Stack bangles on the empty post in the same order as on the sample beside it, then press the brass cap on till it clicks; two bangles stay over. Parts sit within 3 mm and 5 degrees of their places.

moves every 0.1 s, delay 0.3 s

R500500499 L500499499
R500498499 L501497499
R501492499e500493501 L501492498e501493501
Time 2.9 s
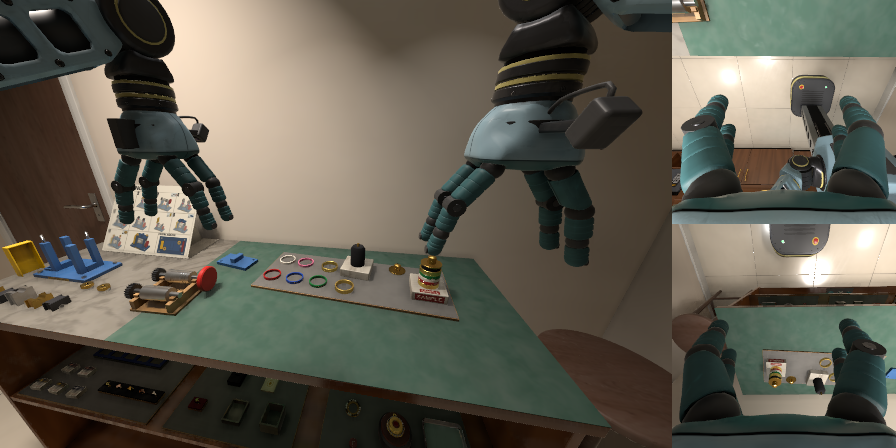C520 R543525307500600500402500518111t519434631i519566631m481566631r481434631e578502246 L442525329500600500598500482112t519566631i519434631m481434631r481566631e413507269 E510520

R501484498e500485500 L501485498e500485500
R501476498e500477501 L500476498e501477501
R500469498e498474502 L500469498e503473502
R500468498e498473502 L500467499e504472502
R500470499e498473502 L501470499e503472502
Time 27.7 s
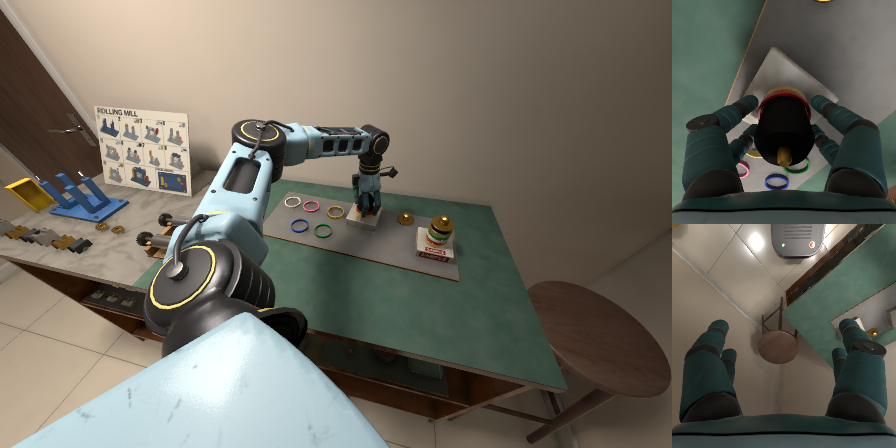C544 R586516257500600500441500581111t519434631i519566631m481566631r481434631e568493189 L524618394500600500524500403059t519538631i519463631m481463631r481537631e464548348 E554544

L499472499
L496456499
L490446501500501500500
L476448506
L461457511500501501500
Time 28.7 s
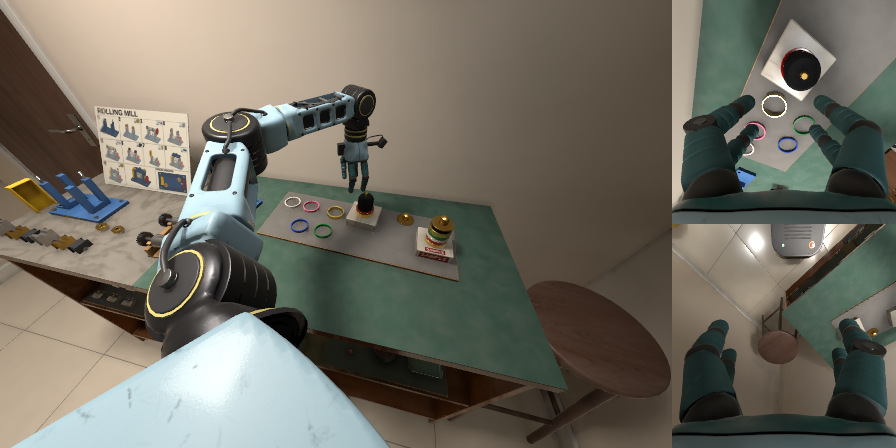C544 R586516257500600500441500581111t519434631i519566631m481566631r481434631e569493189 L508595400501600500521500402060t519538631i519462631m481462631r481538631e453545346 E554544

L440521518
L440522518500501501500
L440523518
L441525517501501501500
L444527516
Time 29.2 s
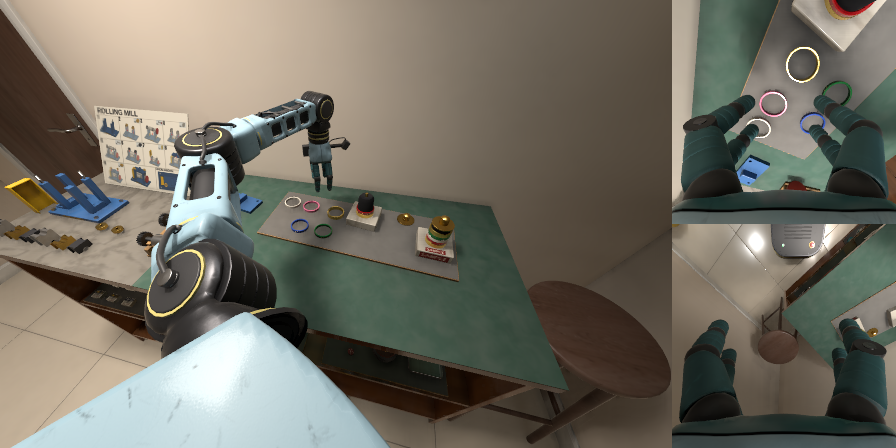C544 R586516257500600500441500581111t519434631i519566631m481566631r481434631e569493189 L481604409500600499520499402060t519538631i519462631m481462631r481538631e442550343 E554544

L455527513501501500500
L467526509501501500500
L481518505
hold
hold
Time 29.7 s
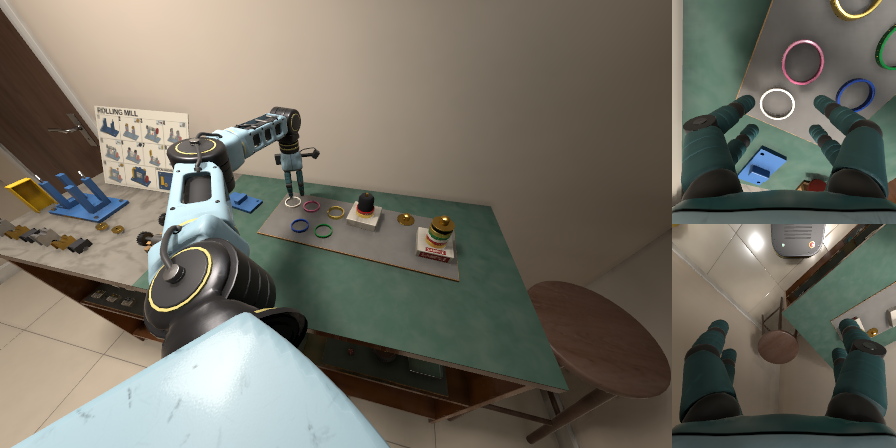C544 R586516257500600500441500581111t519434631i519566631m481566631r481434631e569493189 L462614415501600499519499402060t519538631i519462631m481462631r481538631e440553342 E554544

hold
hold
L499511498
L499522498
L500528499
L500527499
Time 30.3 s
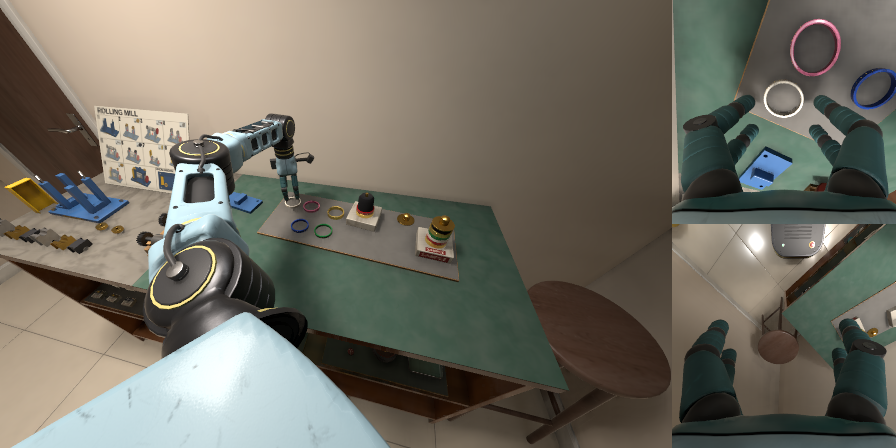C544 R586516257500600500441500581111t519434631i519566631m481566631r481434631e569493189 L460617416500600500518500402060t519538631i519462631m481462631r481538631e440554342 E554544

L500520499
L500513498
L499506498
L499502498
hold
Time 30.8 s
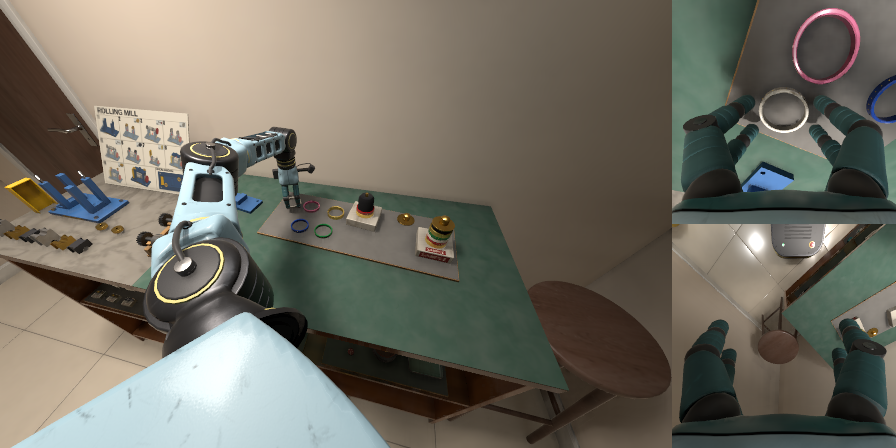C544 R586516257500600500441500581111t519434631i519566631m481566631r481434631e569493189 L460628416500600500518500402060t519538631i519462631m481462631r481538631e442555343 E554544

hold
Lt499494500i500506500m500506500r500494500
Lt499498500i500502500m500502500r500498500
Lt500495500i500508500m500508500r500491500
Lt500491499i500514498m500514498r500485498
Lt500488498i500518497m500518497r500481497
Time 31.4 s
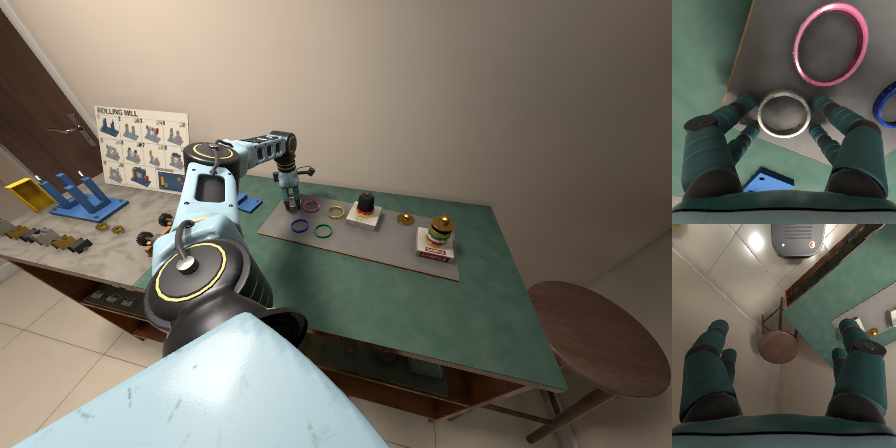C544 R586516257500600500441500581111t519434631i519566631m481566631r481434631e569493189 L460628416500600500518500402054t518535631i519465631m481465631r481536631e442556343 E554544

Lt500489499i500516497m500516497r500483497
L500497498t500489498i500517496m500516496r500482496
L502486498
L506472496
L516458493
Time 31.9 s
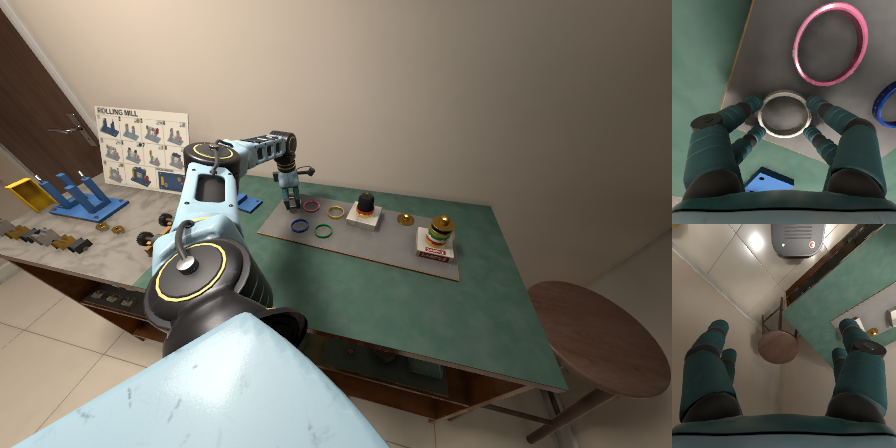C544 R586516257500600500441500581111t519434631i519566631m481566631r481434631e569493189 L460628416500600500518500402043t519530631i519471631m481471630r481530631e442556343 E554544

L528450489500501500500
L540451485
L549456482
L556464480500501500500
L560470478499502500500
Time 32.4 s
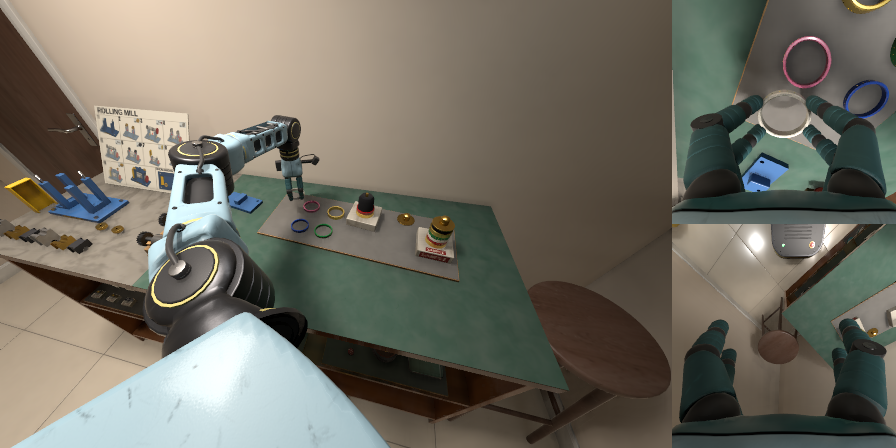C544 R586516257500600500441500581111t519434631i519566631m481566631r481434631e569493189 L470611413500600500518500402043t519530630i519471631m481471630r481530631e439553342 E554544

L562475477
L563478477e527487509
L564481477500501500500e530485509
L564482476500502500500
L564485476
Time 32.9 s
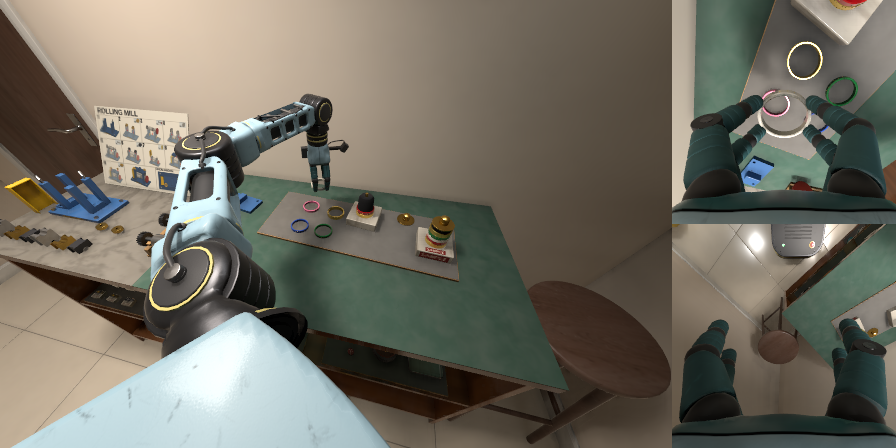C544 R586516257500600500441500581111t519434631i519566631m481566631r481434631e569493189 L495600404500600500516500401043t519530630i519471631m481471630r481530631e445550345 E554544

L562489477
L553498480500501499500
L540506485500501499500
L523508490
hold
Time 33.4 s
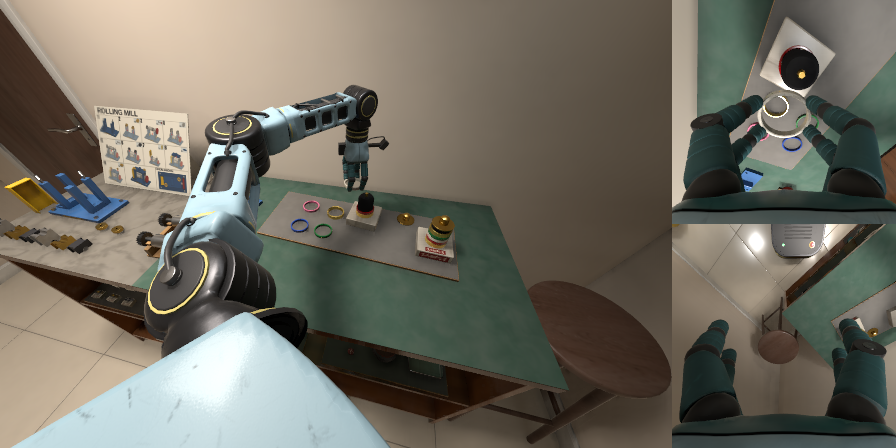C544 R586516257500600500441500581111t519434631i519566631m481566631r481434631e568493189 L518596396499600500514500401043t519530630i519471631m481471630r481530631e459545348 E554544

L503501497
hold
hold
hold
L500506499
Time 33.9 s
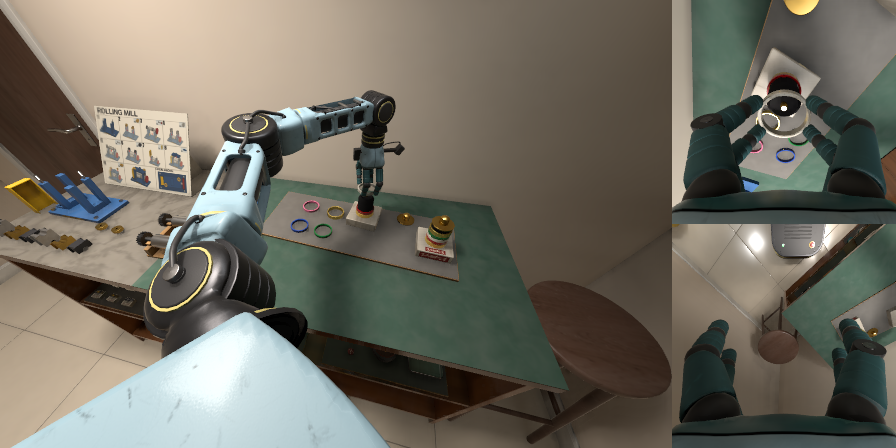C544 R586516257500600500441500581111t519434631i519566631m481566631r481434631e569493189 L524598394500600500514500401043t519530630i519471631m481471630r481530631e463545348 E554544

L499514499
L499518499
L499518499
L499517499
L500518498
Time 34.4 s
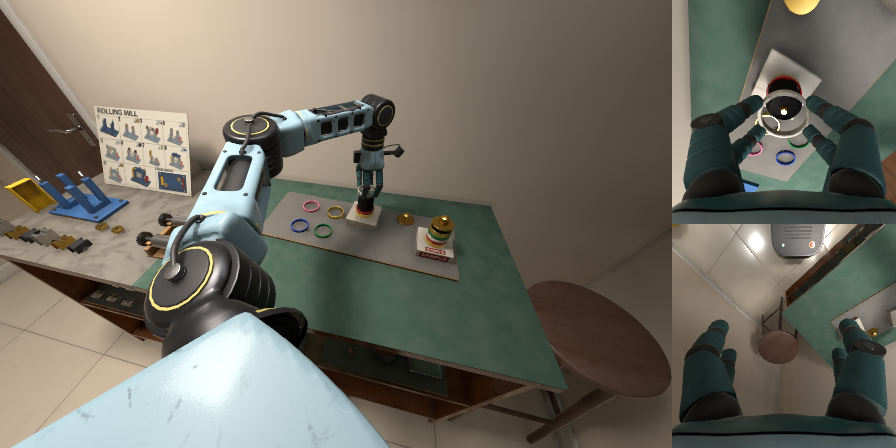C544 R586516257500600500441500581111t519434631i519566631m481566631r481434631e568493189 L524602394500600500514500401043t519530630i519471631m481471630r481530631e463546348 E554544

L500521498
L500523498
L499521499
L499517499
hold
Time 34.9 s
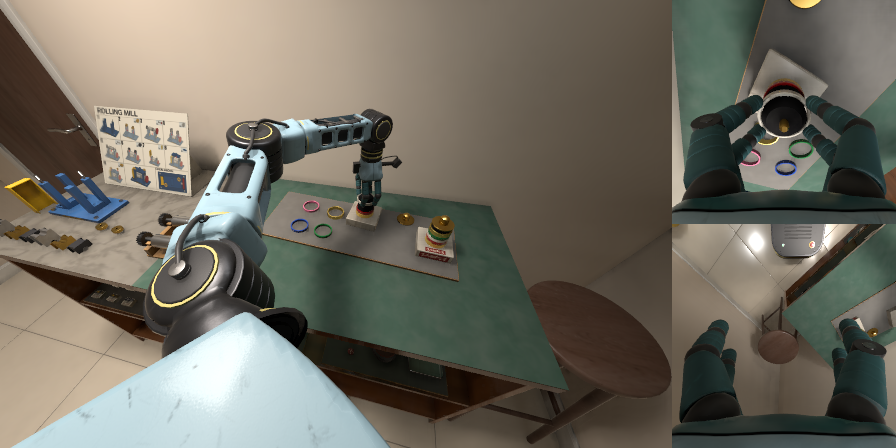C544 R586516257500600500441500581111t519434631i519566631m481566631r481434631e568493189 L524610394500600500514500401043t519530630i519471631m481471630r481530631e463549348 E554544

hold
hold
hold
Lt500493499i500513498m500512498r500487498
Lt500498499i500504499m500504499r500496499
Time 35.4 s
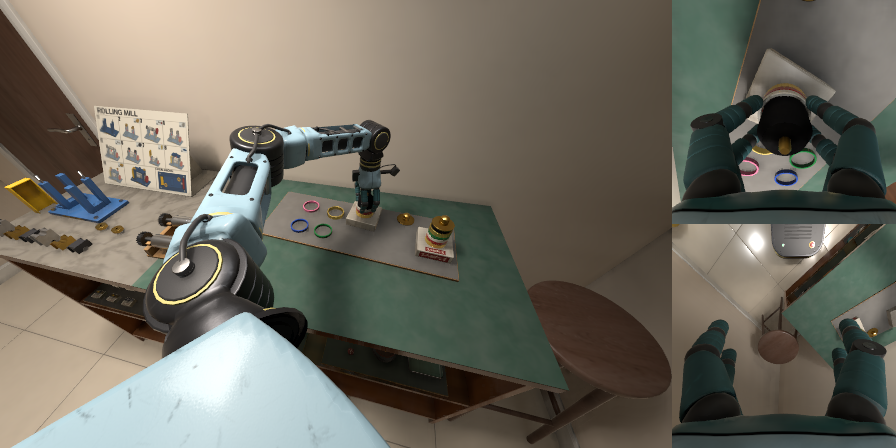C544 R586516257500600500441500581111t519434631i519566631m481566631r481434631e568493189 L524615394500600500514500401044t519530630i519470631m481471631r481530631e463550348 E554544

Lt500501500i500499500m500499500r500501500
Lt500503500i500497500m500497500r500503500
L500499498t500505500i500495500m500495500r500505500
Lt500507500i500493500m500492500r500507500
hold
Lm500496500r500503500
L500497499
L500486499500501500500e503493500
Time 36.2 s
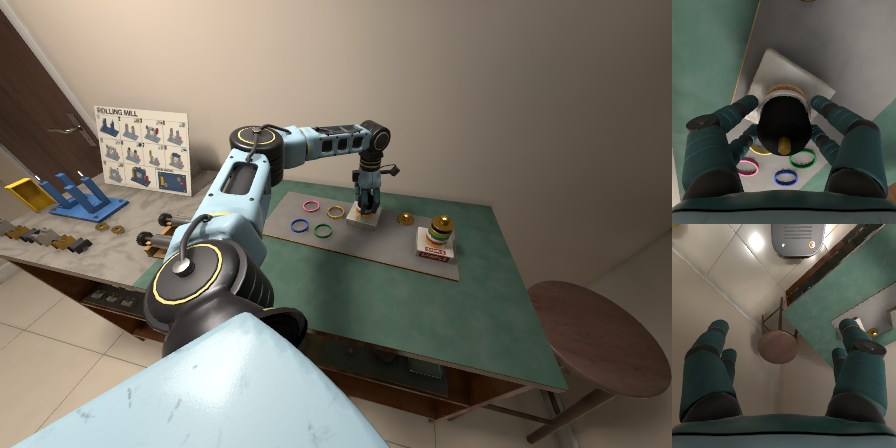C544 R586516257500600500441500581111t519434631i519566631m481566631r481434631e568493189 L524615394500600500514500401059t519538630i519463631m481463631r481538631e463550348 E554544

L498473498
L492459495500501500500
L483453490500501500500
L468466483500502500500
L454486478
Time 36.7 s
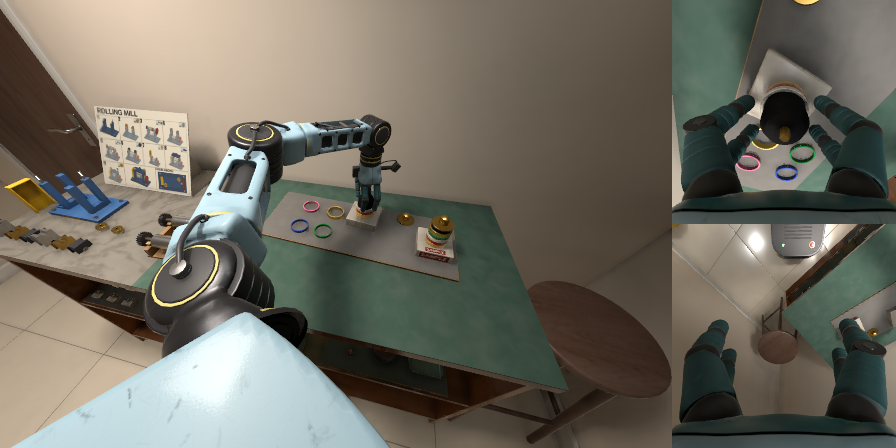C544 R586516257500600500441500581111t519434631i519566631m481566631r481434631e568493189 L523606394500600500513500401060t519538630i519462631m481462631r481538631e462548348 E554544

L446507475
L444520473499501501500
L446528473499502501500
L450532474
L460533479
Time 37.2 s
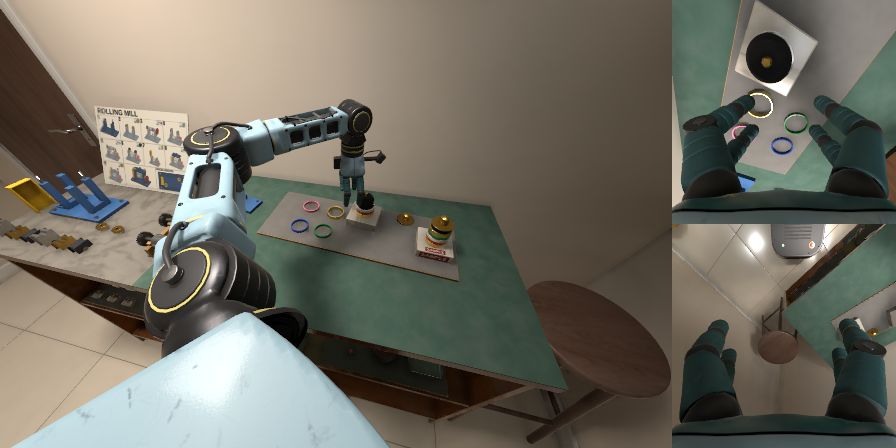C544 R586516257500600500441500581111t519434631i519566631m481566631r481434631e569493189 L506603386501600501511501401060t519538630i519462631m481462631r481538631e442551343 E554544

L471530485499501500500
L484521491
hold
hold
L499500498
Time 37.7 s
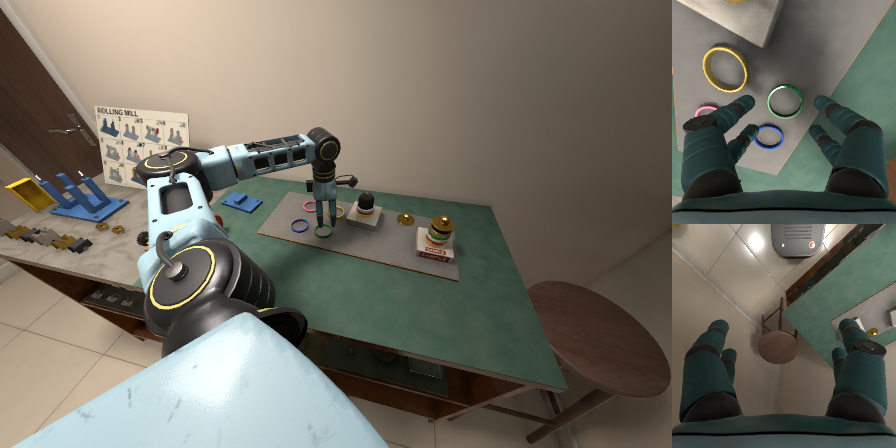C544 R586516257500600500441500581111t519434631i519566631m481566631r481434631e569493190 L491616379500600500509500400060t519538630i519462631m481462631r481538631e428556336 E554544

hold
hold
L498511499
L497522499
L497528499
L498527499
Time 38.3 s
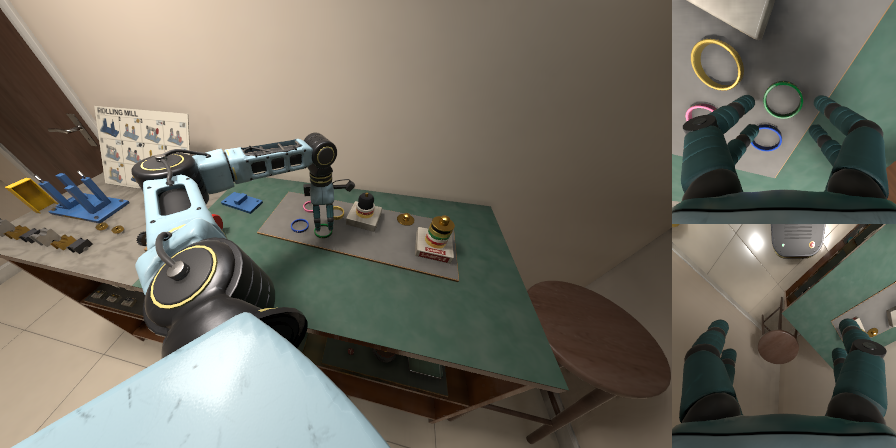C544 R586516257500600500441500581111t519434631i519566631m481566631r481434631e569493189 L490617379500600500509500400060t519538630i519462631m481462631r481538631e427557335 E554544

L499521499
L500514498
L500507498
hold
hold
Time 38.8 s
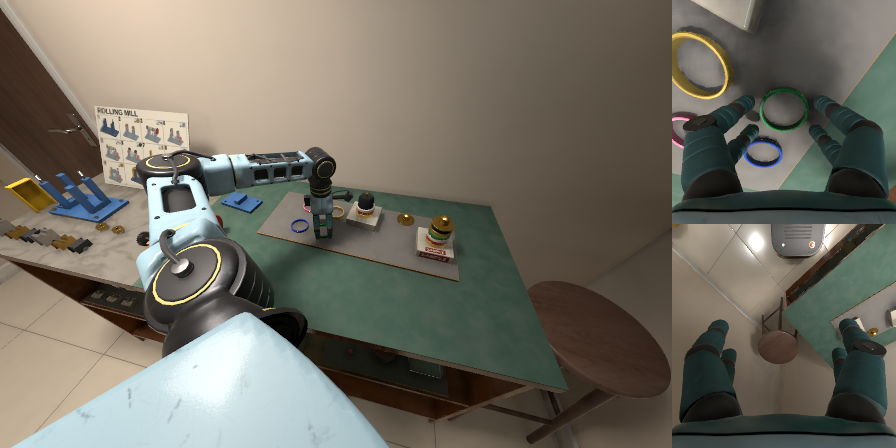C544 R586516257500600500441500581111t519434631i519566631m481566631r481434631e569493189 L490627379500600499509499400060t519538630i519462631m481462631r481538631e428557336 E554544

hold
Lt500488500i500512500m500512500r500488500
Lt500496500i500505500m500505500r500495500
Lt500493500i500512499m500512499r500488499
Lt500489498i500517496m500518496r500482496
